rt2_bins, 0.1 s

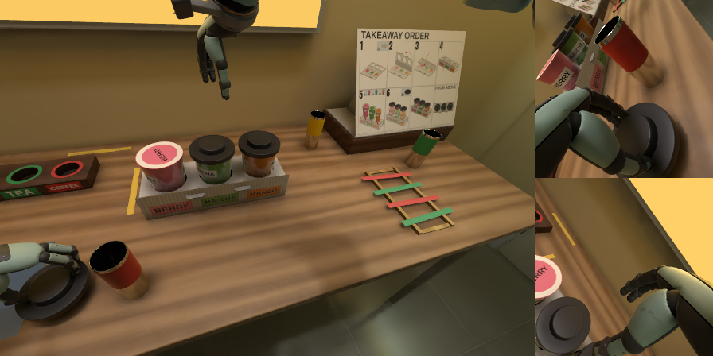R 601 -61 277, 0 -1 -100, 97 25 0, 64, tips 12 1 104, 18 77 105, 3 77 105. L 425 242 46, 0 0 -100, -50 87 0, 50, tips 13 -8 105, 18 -71 106, 4 -70 106. Base. Head -17 31. Camera 202 -23 431, 68 -26 -69, -29 -95 7

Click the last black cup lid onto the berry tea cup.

0 123 115 125 128 128 128 52 128 128 128 128 128 128 128 128 128 130 126 144 128 128 133 143 128 128 128 128 128 128 128 128 128 128 128 128 128 128
